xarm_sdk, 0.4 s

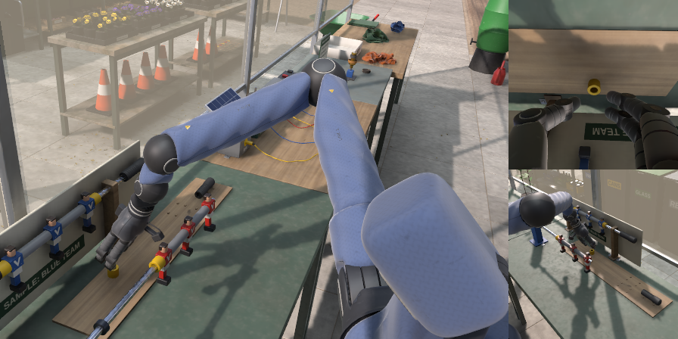R 650 -590 908, 39 -14 -91, 33 94 0, 43, tips 0 -33 177, 15 32 178, -15 32 178. Base. Camera 309 392 1739, 0 -88 -48, -99 -6 10
arm.set_servo_cartesian([650.0, -589.6, 908.4, -179.9, 24.8, 160.5])
arm.set_gripper_position(239)
arm.move_thumb(0.0, -33.4, 176.7)
arm.move_index(15.2, 32.0, 178.1)
arm.move_middle(-15.2, 31.8, 178.0)
base.move(0.0, 0.0, 0.0)

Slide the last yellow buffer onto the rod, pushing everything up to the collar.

arm.set_servo_cartesian([652.7, -590.9, 885.1, -179.9, 24.8, 160.5])
arm.set_gripper_position(241)
arm.move_thumb(0.0, -33.7, 176.6)
arm.move_index(15.2, 31.8, 178.1)
arm.move_middle(-15.2, 32.3, 178.0)
base.move(-0.1, 0.0, 0.0)
